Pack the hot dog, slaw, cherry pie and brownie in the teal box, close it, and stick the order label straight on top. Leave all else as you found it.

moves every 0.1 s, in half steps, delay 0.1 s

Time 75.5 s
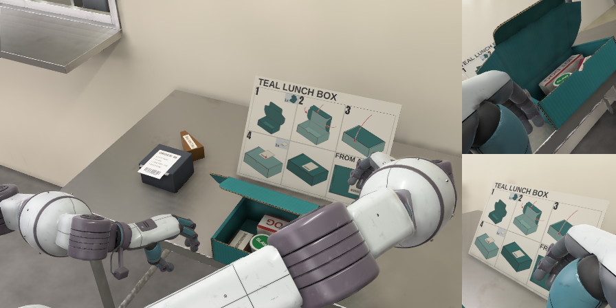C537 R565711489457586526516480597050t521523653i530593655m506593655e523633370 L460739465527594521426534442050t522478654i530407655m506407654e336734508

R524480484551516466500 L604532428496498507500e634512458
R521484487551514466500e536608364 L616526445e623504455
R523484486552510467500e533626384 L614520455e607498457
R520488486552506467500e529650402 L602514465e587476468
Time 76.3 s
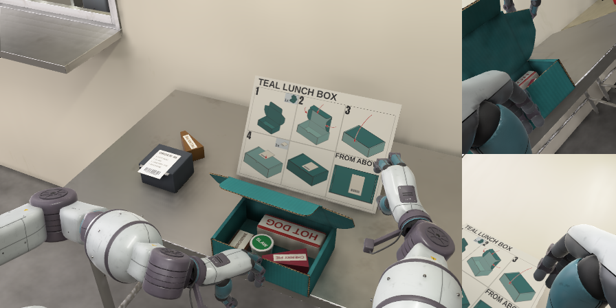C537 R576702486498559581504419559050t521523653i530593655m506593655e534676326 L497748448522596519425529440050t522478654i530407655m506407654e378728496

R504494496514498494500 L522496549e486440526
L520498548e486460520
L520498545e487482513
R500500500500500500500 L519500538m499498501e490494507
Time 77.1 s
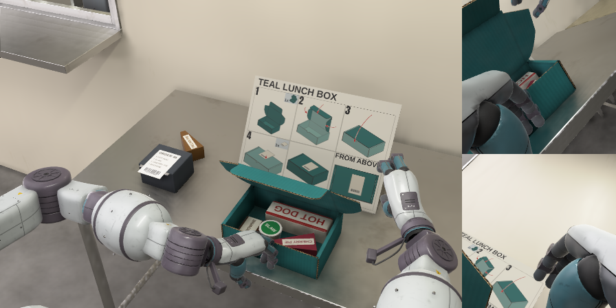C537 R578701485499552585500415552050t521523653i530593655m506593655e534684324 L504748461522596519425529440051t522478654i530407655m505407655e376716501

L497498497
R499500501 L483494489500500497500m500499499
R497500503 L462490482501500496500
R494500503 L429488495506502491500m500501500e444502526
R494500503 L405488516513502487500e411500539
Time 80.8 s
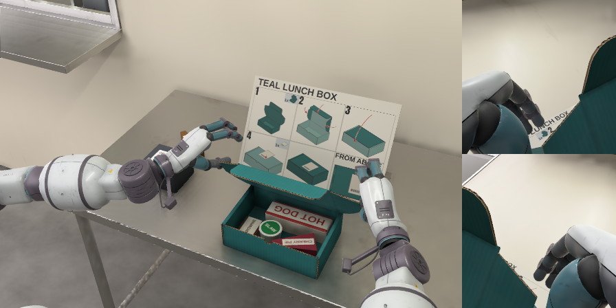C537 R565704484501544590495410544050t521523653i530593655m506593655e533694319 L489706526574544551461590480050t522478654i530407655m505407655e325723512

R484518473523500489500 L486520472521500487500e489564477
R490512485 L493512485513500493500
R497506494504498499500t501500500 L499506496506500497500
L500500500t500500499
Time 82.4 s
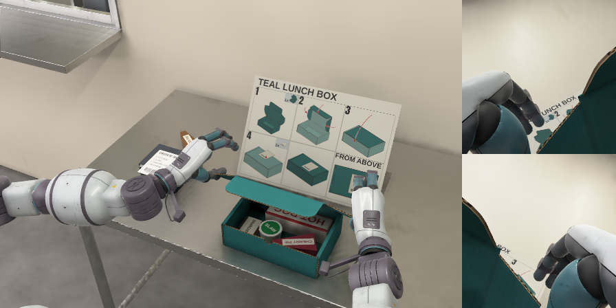C537 R564709481514552584510415551051t518522653i530593655m506593655e528712312 L487711524562552559464586463051t517479653i530407655m505407655e333728510

Rt508502500 Lt509497500
Lt510498500
Rt509501500 L504500496499498499500t510498500
Rt509501500 Lt510498500
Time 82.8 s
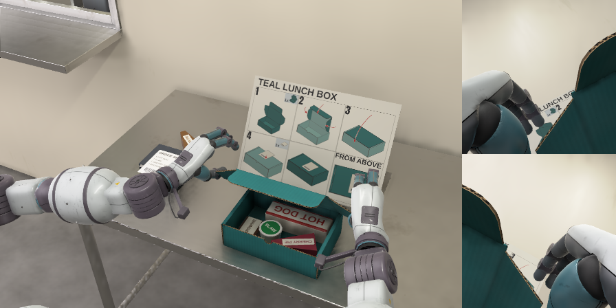C537 R564709482516555582513417553050t518523653i530593655m506593655e528715313 L487711524559555559463584459050t518477653i530407655m505407655e335727510

Rt510501501 L507500496t510498500
hold
hold
Rt507500500
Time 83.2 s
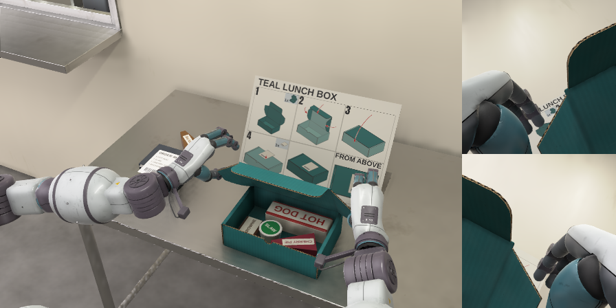C537 R564708482516555582513417553049t522524653i530593655m506593655e528715313 L487711524559555559463584459049t523477653i530407655m505407655e335727510

Lt506499501
Rt505499500 Lt505500501
L503502497t504500501
R497502500500502503500t504498500 L504502499499498499500
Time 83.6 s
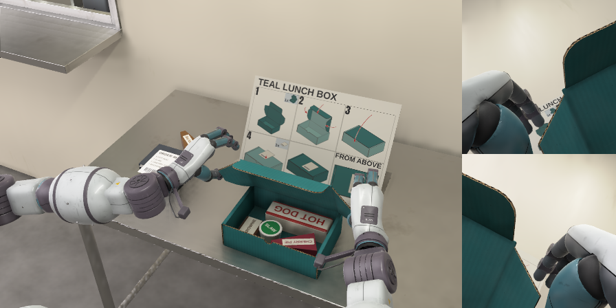C537 R564708482516555582514417553049t524524653i530593655m506593655e528716313 L487711524559555559464584459050t524477654i530407655m505407655e335727510

R497504503493510507500t503498500 L507504501490492501500t503499500
R499504507483520514500 L511504506480482506500e545488497
R497502509478526517500t503497500 L517504506472478509500t502499500e562482497
R494500509473524521500 L520502503468480513500t502500500
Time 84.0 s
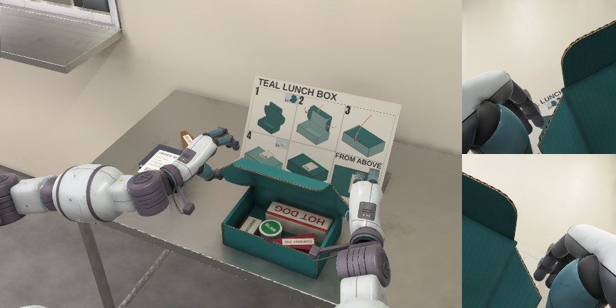C537 R564709482519562576523422558049t523524653i530593655m506593655e527722315 L488711525553562558465578449050t523477654i530407655m505407655e339727510

R489500509472518523500t503498500 L520502494465484513500
R483496511475508520500 L521498490469490509500
R479498510482502519500t502499501e520428514 L521502487473498507500
R482500510485498519500t501500501e516436513 L520502489476502504500t501500499
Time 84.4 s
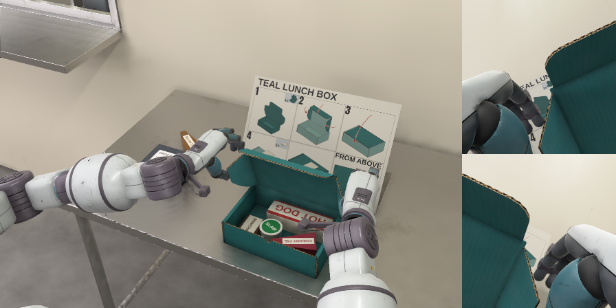C537 R562710483515578561539438568051t523522653i530593655m506593655e531716321 L491713523544577546464562430050t523477654i530407655m505407655e350724509

R482500510485496519500e513458521 L521500490477504503500
R483494509485490521500t501501500e510486527 L518494490475510500500
R485488507485484524500e507522541 L517484491473516499500t501500500
R483482509486480526500t501501500e505550558 L513480490470522496500t501500500
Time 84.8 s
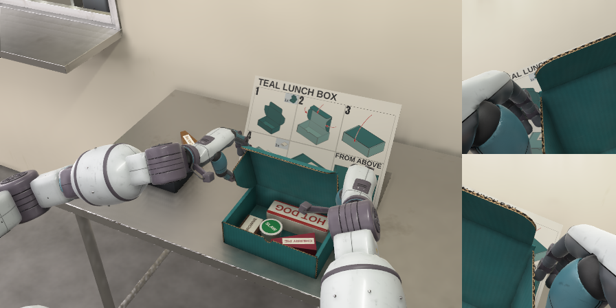C537 R558710484501585553543452576052t522521654i530593655m506593655e533708325 L495713521544585530459548423050t522477653i530407655m505407655e355723508

R482480510487478527500e502568575 L514480489470522496500
R480482509486476528500t501501500e499570583 L514482491469522497500t501500501
R482490510483468526500t501501499e501552596 L515488493470530499500
R485500513482456521500e501534607 L516498496473544502500
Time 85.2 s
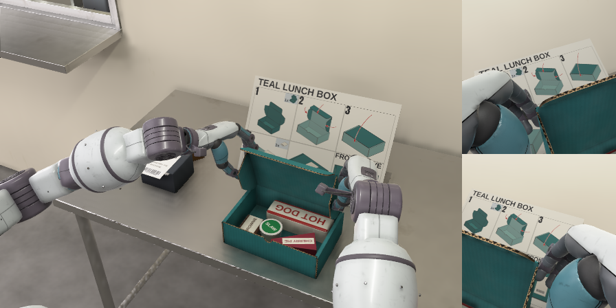C537 R554707485477587543537467587051t521522654i530593655m506593655e534720339 L499709518547588504447532422050t521477653i530407655m505407655e355722508

R486506517482450519500 L516504498476550502500t502500500
R490504513489464511500 L510502501483536500500
R496502504t503501500
hold
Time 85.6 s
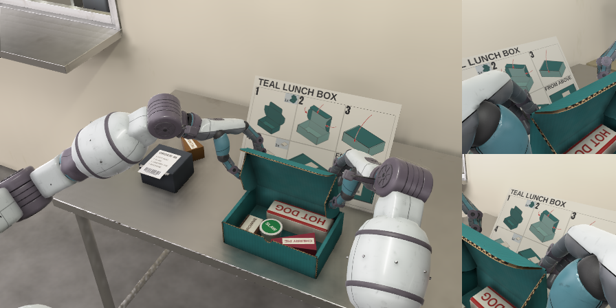C537 R551707488459588525514479597051t521522653i530593655m506593655e534725359 L501710516543588478426520436051t521478653i530407655m505407655e355721508

hold
Lt502499500
Rt503502501
R499502499501500499500 L500504497501500499500t502498500
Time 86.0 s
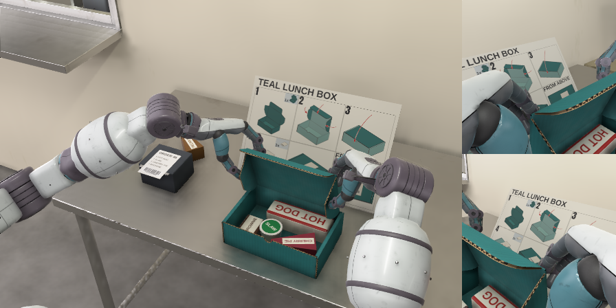C537 R551707487459588525514479597051t522522653i530593655m506593655e534725359 L501710516543587478426521436051t521478653i530407655m505407655e355721508

R496504493506500497500 L497504492507500496500
R493508487513500493500t501502500 L493508484513500493500
R489512480521500490500 L489514477520498489500
R487516476524500487500 L486518475524498487500e465532499
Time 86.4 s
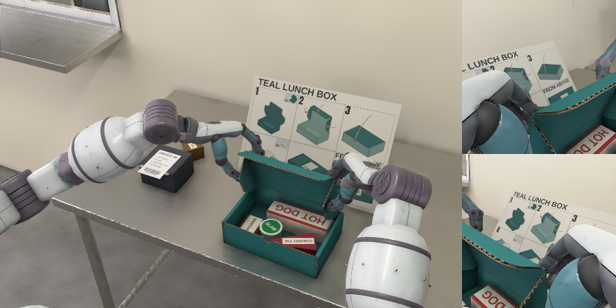C537 R550708485462587530513473595050t523523654i530593655m506593655e534726355 L500711514547587484427527437050t522478653i530407655m505407655e353723508

R483518475527500487500t500501500e481540434 L486520475527500487500
R483518478528500486500e470570454 L487520473527500484500
R483526475530500484500e453608476 L486528472528500483500t501499500
R483534472534500483500e438624481 L484534470534500480500
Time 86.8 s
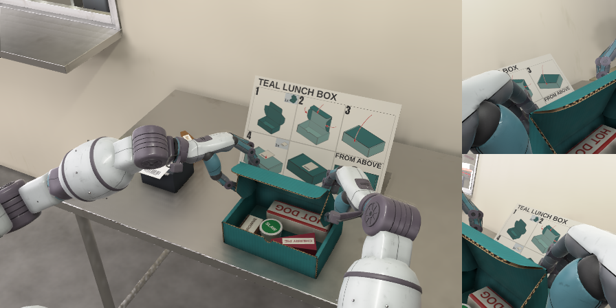C537 R546712480473583549508451587050t521523654i530593655m506593655e527740342 L497715509557582503432549446049t522477653i530407655m505407655e344734507

R486536472534500483500e435612478 L486536475535500481500
R487532476530500484500e440592483 L489534477530500484500
R490526485523500486500 L491526483523500486500
R493522490515500490500 L494522489517500489500
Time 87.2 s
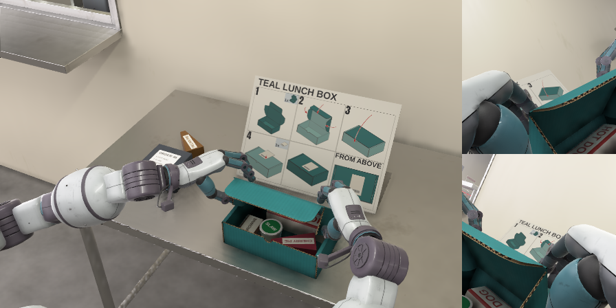C537 R544717476482573566501433574049t521524654i530593655m506593655e515760338 L494720504566572519439567459049t522476653i530407655m505407655e338746502

R496514496510500496500 L497514494511500494500t501500500
R499506499t501500500
Rt501500499
Rt501499499 Li500501500
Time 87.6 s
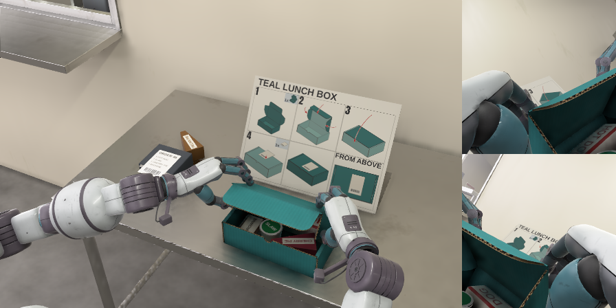C537 R544719475484570569500430571049t521524653i530593655m506593655e512764338 L494722504568569523440571462049t522477653i530406655m505407655e337749501

L501502501t500501500
R500500500497500500500 L494498509
R500498500496502501500 L486488520
R500496500492502503500 L475468523
R499496501484500504500t501500501 L469444514499498504500e482450527
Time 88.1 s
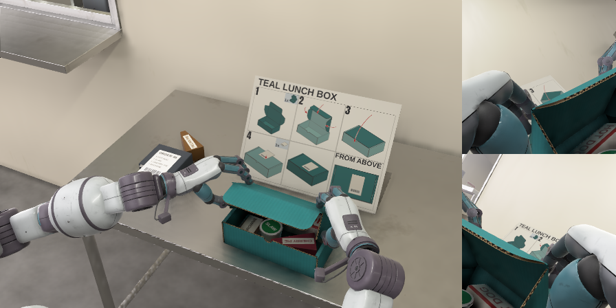C537 R544719475484571568500431572050t521523652i530593655m506593655e513763338 L493721506568570522440571462050t521478653i530407655m505407655e335748501

R500494500477500506500 L467418490499498510500e495424537
R501492499473500507500 L470396462497498517500e517402539
R503492500470498510500 L477398429499496521500e541400535
R503490503468496513500i500498499 L485414404497496523500e562404525
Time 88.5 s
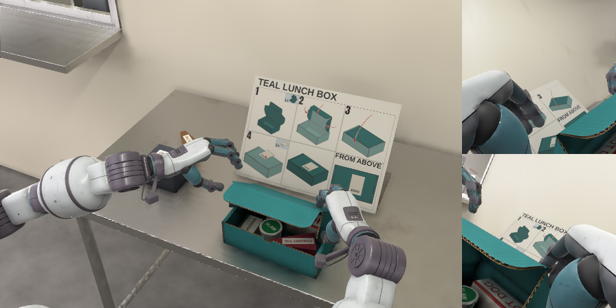C537 R544718475481580557503442582052t521522653i530594655m506593655e520753336 L486706505564574522437567460050t521478653i530407655m505407655e334735508

R504492504465494513500 L508458392497496520500e579432508
R504490504465494513500 L533502389497496517500
R506490506465494513500t502502500 L561534395499496516500
R506492506466492512500i500497500 L583538402499496516500e624484465
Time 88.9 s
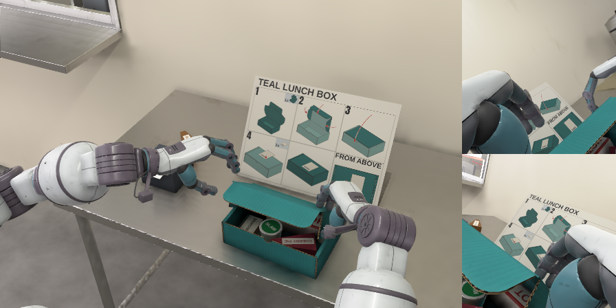C537 R544717475470590533504467594051t521522653i530594654m506593655e531732342 L488697481552582523430556457050t521478653i530407655m505407655e355721508

R507492507469490512500 L597534410497496514500e626476458
R504492507472490512500t499500500 L603530416496498516500e617448461
R503492508475492509500 L598526426497498514500e597402472
R501494507477492509500 L586522439499496513500e575374481
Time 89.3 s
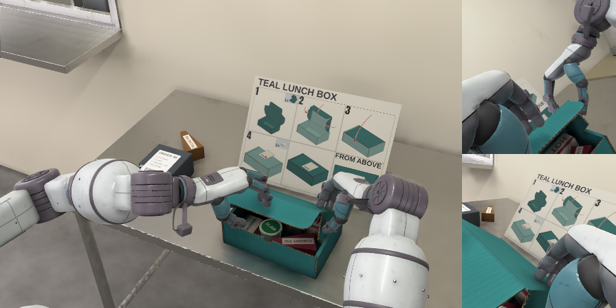C537 R545715475460591510499489599050t522523653i530592654m506594655e534725355 L507705463542588522425547454050t521478653i530407655m505407655e379710500

R500494506483494506500 L566516453499496507500e555384481
R501496504489496503500i500501501 L549510467497498506500e537412483
R500498503493498501500m501498500 L530506481e520446489
Ri500501500
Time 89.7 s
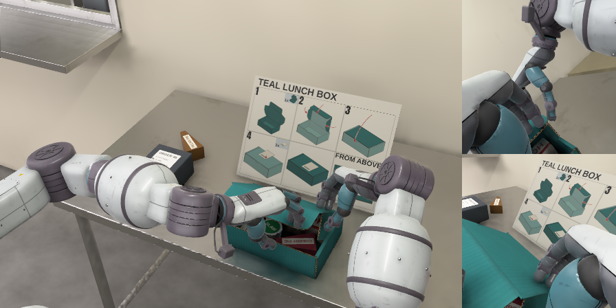C537 R546714476457590499496499600049t522523653i530592654m506594655e534724361 L519708454536590523423543452050t521478653i530407655m505407655e387693497

R500500500500500500500
hold
hold
Rm500498499
